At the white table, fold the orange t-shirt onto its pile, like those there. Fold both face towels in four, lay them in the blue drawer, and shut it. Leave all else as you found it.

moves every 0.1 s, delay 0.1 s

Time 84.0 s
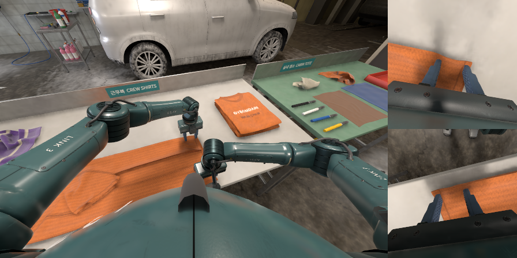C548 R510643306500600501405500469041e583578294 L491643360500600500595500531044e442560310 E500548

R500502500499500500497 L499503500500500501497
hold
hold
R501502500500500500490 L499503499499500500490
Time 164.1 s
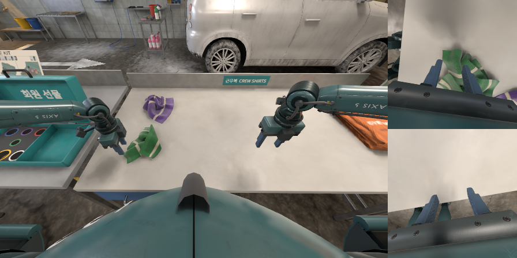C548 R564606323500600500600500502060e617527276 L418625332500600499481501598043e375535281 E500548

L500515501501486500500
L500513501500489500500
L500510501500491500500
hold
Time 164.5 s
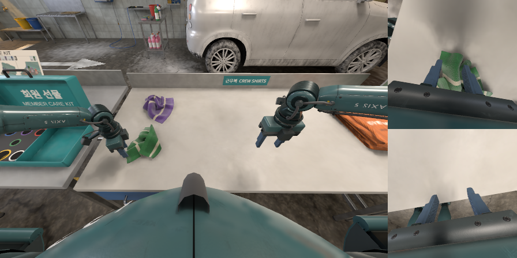C548 R564606323500600500600500502060e617527276 L418632333500600500462500592043e376538283 E500548

hold
L500500500
hold
L500501500500500500496
L500503499
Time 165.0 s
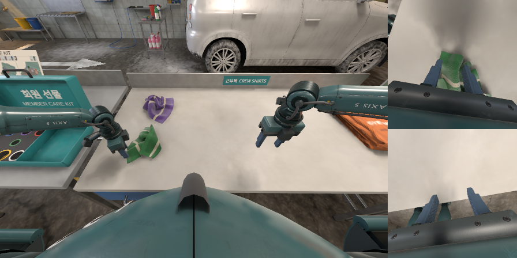C548 R564606323500600500600500502060e617527276 L418633333500600500459500591042e376539283 E500548

L501506497500500500497
L501507497
L501508497500500500496
L501508497
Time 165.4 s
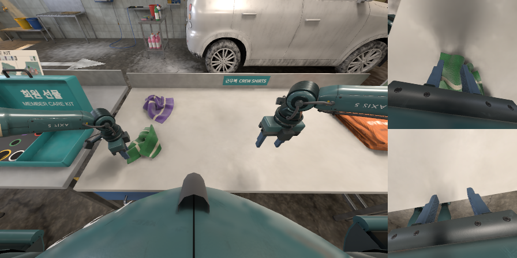C548 R564606323500600500600500502060e617527276 L418635332500600500459500591032e376539283 E500548

L501508497
hold
hold
hold
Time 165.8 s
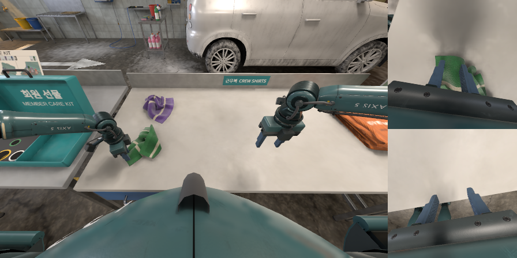C548 R564606323500600500600500502060e617527276 L419637331500600500459500591032e377541284 E500548

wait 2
L500504500
L500509500
L500511500
L499511500
L499509500
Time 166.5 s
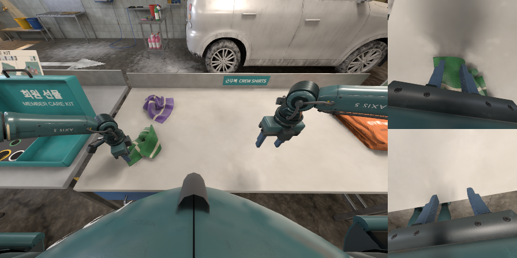C548 R564606323500600500600500502060e617527276 L419640331500600500459500591032e378542284 E500548

L500507499
L500505499
hold
hold
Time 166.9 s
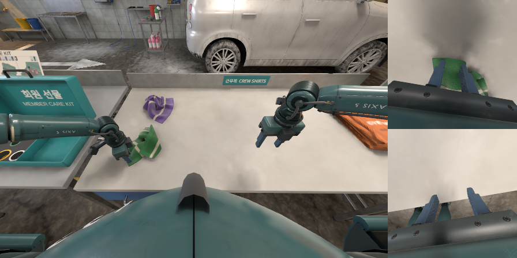C548 R564606323500600500600500502060e617527276 L419642331500600501459499591032e378543285 E500548

hold
L499503499
hold
L500503499
hold
hold
L500503499499500500490
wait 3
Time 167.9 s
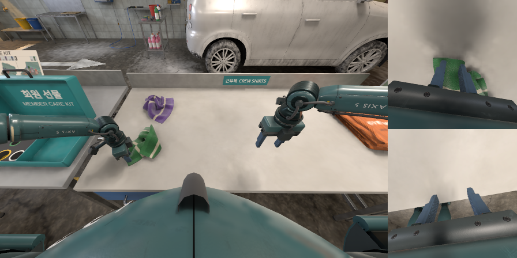C548 R564606323500600500600500502060e617527276 L419642331500600501459499591023e378543285 E500548

hold
hold
L499503498499500500490
L499503498499500500490
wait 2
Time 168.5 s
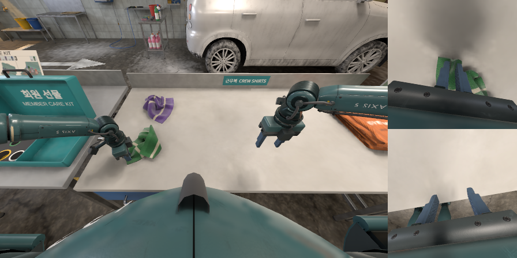C548 R564606323500600500600500502060e617527276 L419642331500600501459499591013e378543285 E500548

L500503498499500500494
L500503498499500500494
hold
hold
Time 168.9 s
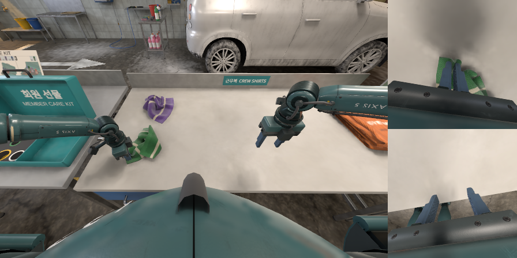C548 R564606323500600500600500502060e617527276 L419642331500600501459499591006e378543285 E500548

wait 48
L500497500
L501490501
L502482503499500500490
L503476504
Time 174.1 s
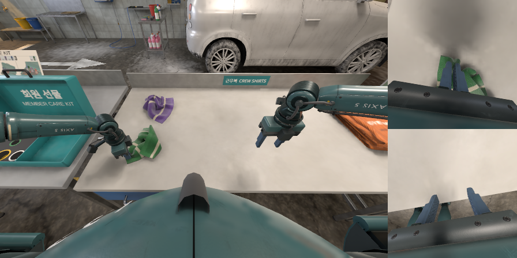C548 R564606323500600500600500502060e617527276 L419639331500600500459500591006e378542284 E500548

L505471505
L505469505
L506468506501501500500
L506468506502503500500
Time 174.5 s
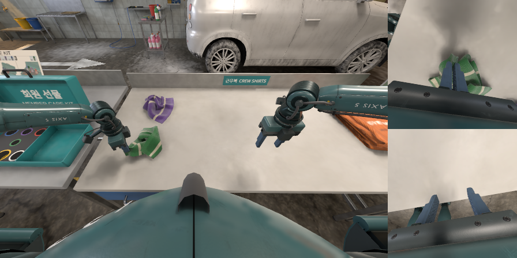C548 R564606323500600500600500502060e617527276 L421627333500600500459500591004e376538283 E500548

L507468506503504500500
L508469507503504500500
L510469506503504501500e502486501
L511469507503504501500e502486501
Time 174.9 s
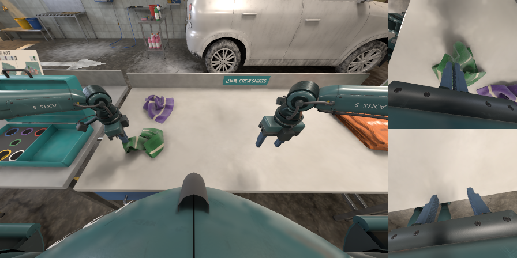C548 R564606323500600500600500502060e617527276 L424613336500600504464496593004e376533282 E500548

L511469507503504500500e503487501
L511470506503504500500e503488501
L512470506503504500500e504488502
L512470507503504500500e505488503
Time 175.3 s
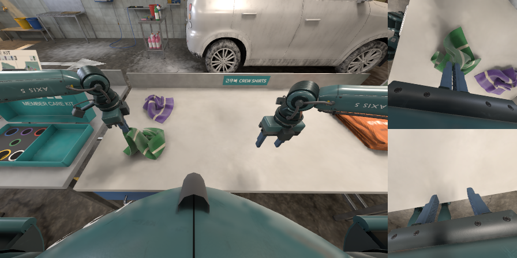C548 R564606323500600500600500502060e617528276 L429599339500600509470491595004e377527282 E500548

L513470507503504500500
L513470507503504501500
L513471508504505501500
L514471508505505501500
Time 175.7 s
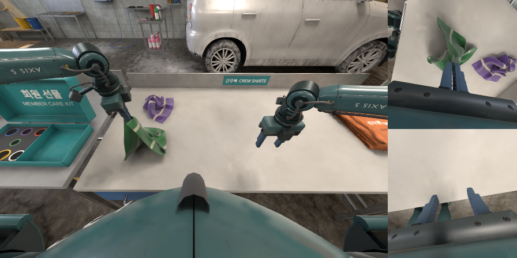C548 R564606323500600500600500502060e617527276 L434588341500599513475488596004e379522284 E500548

L514471508505505501500
L514471508505505501500
L515472509506505501500
L516472509506505502500e511484504
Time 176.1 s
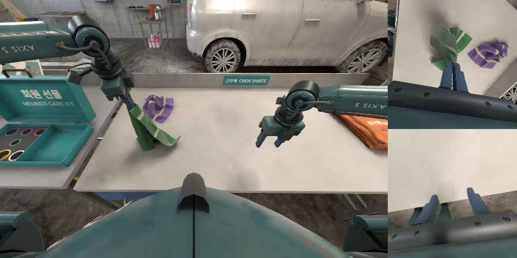C548 R564606323500600500600500502060e617527276 L441574345500598521483479596004e382517285 E500548

L517472509506505502500
L518472509505506501500
L517472509505506501500
L517473508505505501500
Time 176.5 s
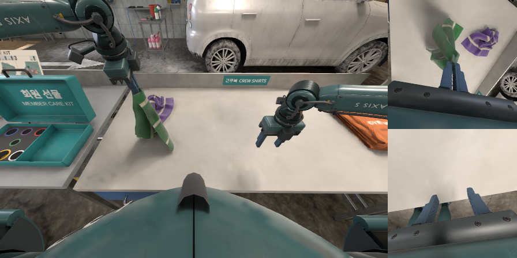C548 R564606323500600500600500502060e617527276 L448561349500596529491471595004e387511288 E500548

L517475508505504502500
L516478507505504501500
L513483506504504501500
L509487505503503501500
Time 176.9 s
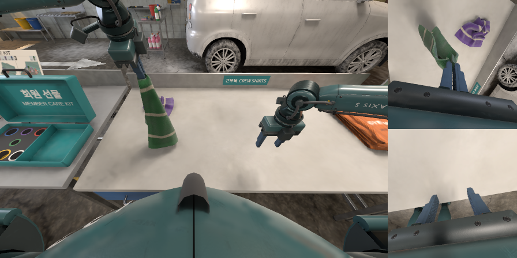C548 R564606323500600500600500502060e617527276 L455551353500593536498464593004e393506290 E500548

L505493503
hold
hold
hold
